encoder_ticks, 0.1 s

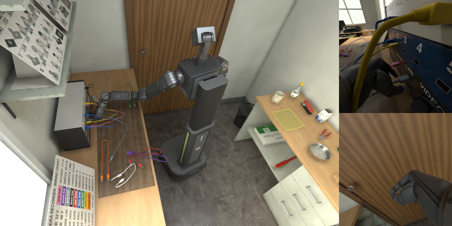R joints -8 12 2 128 21 -51 75, 500 -180 201, 56 74 -37, 76 -64 -11, 0, tips 10 36 103, 17 43 105, 5 36 58, -8 35 51, -18 33 46. L joints 33 19 65 58 -71 -68 123, 308 733 60, 15 60 -79, 96 -27 -3, 14, tips 13 -21 104, 12 -58 105, 5 -36 62, -8 -34 55, -18 -33 50. Torso joints 809. Base. Camera -759 769 1282, 53 -37 -76, -49 -87 8
1953,2182,2073,3509,2288,1463,2901,0,10,36,103,17,43,105,5,36,58,-8,35,51,-18,33,46,2423,2263,2785,2713,1242,1280,3450,14,13,-21,104,12,-58,105,5,-36,62,-8,-34,55,-18,-33,50,809,0,0,2048

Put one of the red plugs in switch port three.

1953,2182,2073,3509,2288,1463,2901,0,12,39,102,16,40,104,5,36,58,-8,35,51,-18,33,47,2418,2238,2787,2770,1248,1266,3418,13,13,-20,104,12,-57,105,5,-36,62,-8,-34,54,-17,-33,50,809,0,0,2048
